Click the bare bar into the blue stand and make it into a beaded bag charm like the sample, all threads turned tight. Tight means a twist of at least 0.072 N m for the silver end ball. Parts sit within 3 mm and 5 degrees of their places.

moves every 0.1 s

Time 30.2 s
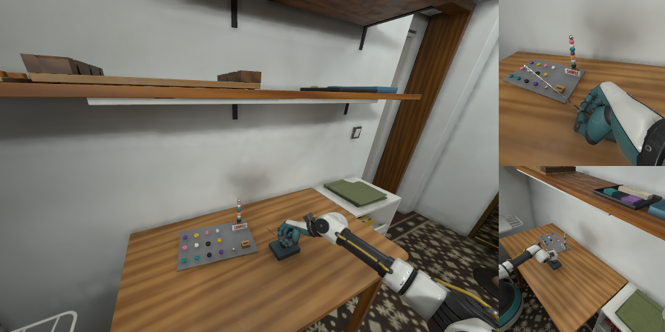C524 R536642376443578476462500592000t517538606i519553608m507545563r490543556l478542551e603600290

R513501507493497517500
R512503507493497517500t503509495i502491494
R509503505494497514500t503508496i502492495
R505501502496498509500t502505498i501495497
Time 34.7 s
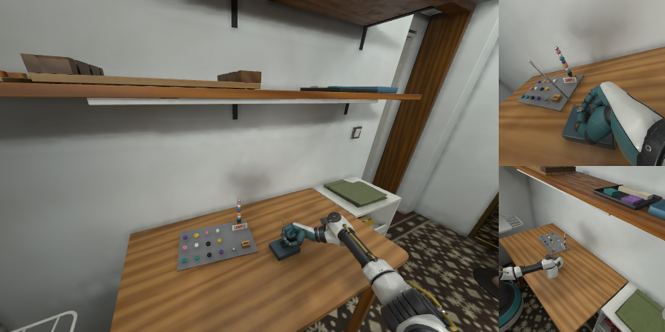C524 R540649384421554470462496592000t519537606i519552607m507545563r490543556l478542551e590610297

R501501499504500492500t501506497
R501501499504500490500
R500498499499500502500
R500497499
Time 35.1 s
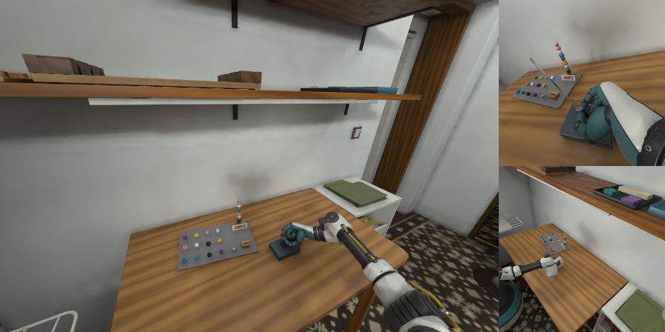C524 R540649384423557471462496592000t519537606i520552607m507545563r490543556l478542551e591610297

hold
hold
hold
hold
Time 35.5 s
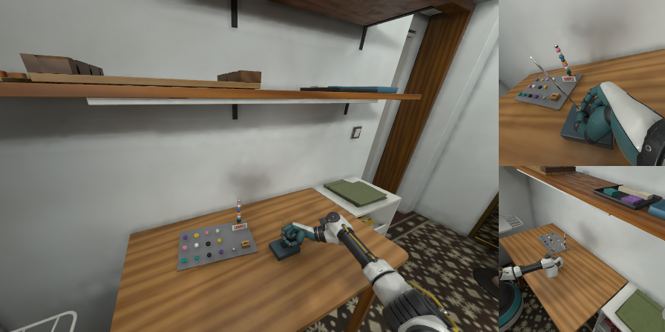C524 R540649384423556471462496592000t519537606i520552607m507545563r490543556l478542551e591610297

Rt500504498i500497498r499500500
R498498498t499502499i499498499m500500502r499500501l500499501
Rm500499503r500499502l500499502
R498499498i500498499m500499504r500499503l501499503
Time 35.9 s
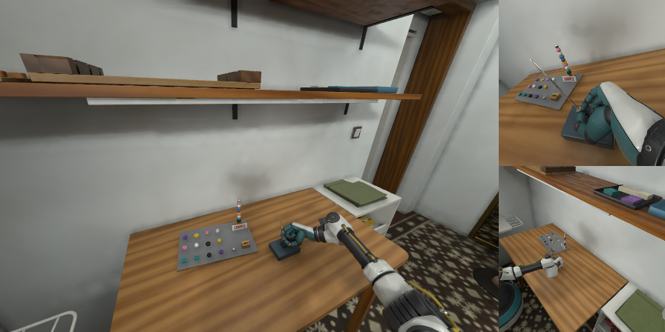C524 R540649384423556471462496592000t519537606i519553607m507544565r490542557l478541552e591610297

R499500498
hold
R500501499t500503499
R501502500t500504498i501497498
